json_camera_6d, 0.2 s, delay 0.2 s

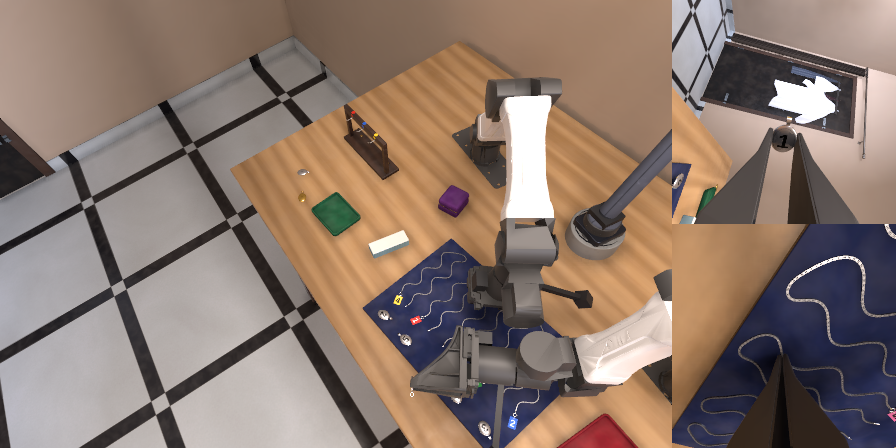R 331 161 870, -2 51 86, -12 85 -51, 1. L 131 257 720, -97 -3 26, -21 -50 -84, 18. Camera 1682, -15 -54 -83
{"right": {"position": [0.331, 0.161, 0.870], "rotation": [0.993, 0.112, -0.040, -0.117, 0.850, -0.513], "gripper": 0.001}, "left": {"position": [0.131, 0.257, 0.720], "rotation": [-0.152, 0.866, -0.477, -0.209, -0.499, -0.841], "gripper": 0.018}}

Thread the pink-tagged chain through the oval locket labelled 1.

{"right": {"position": [0.310, 0.142, 0.819], "rotation": [0.985, 0.146, -0.088, -0.170, 0.780, -0.602], "gripper": 0.000}, "left": {"position": [0.131, 0.257, 0.720], "rotation": [-0.153, 0.866, -0.476, -0.207, -0.499, -0.841], "gripper": 0.017}}
